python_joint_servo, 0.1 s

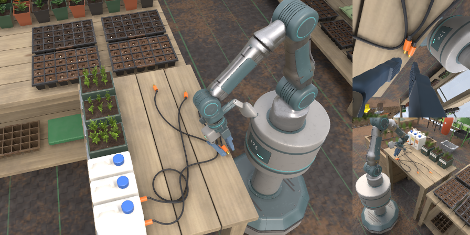R joints 2 14 117 16 69 -100, 401 52 916, -32 26 -91, -95 -4 32, 24. Torso joints 53. Base. Camera 966 598 1973, -34 -56 -76, -86 52 0
arm.servo_j([0.028, 0.253, 2.041, 0.271, 1.199, -1.744])
arm.gripper.move(0.024)
torso.move(0.053)
base.move(0.000, 0.000, 0.000)

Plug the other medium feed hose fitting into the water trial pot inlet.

arm.servo_j([0.030, 0.248, 2.056, 0.277, 1.177, -1.751])
